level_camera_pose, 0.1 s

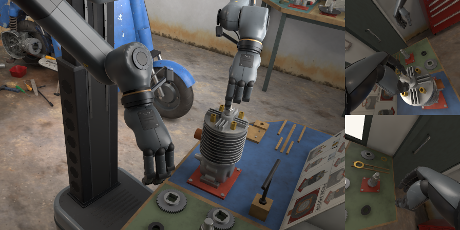R 6 493 543, -1 100 1, 48 1 -88, 28, tips 17 24 124, 26 69 125, 6 69 125, -15 69 121. L 203 476 810, 0 100 1, 21 -1 98, 11, tips 16 -27 123, 25 -66 125, 6 -44 74, -13 -40 66. Base. Camera 755, 5 55 83, 100 -9 0
R502623386499600501548501412028t500500500i500500500m500500500r500500500 L551619452500600501521499598011t500500500i500500500m500500500r500500500 B500500500

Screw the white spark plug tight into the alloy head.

Ri500500499 L551619453500600501471499596011i499500500
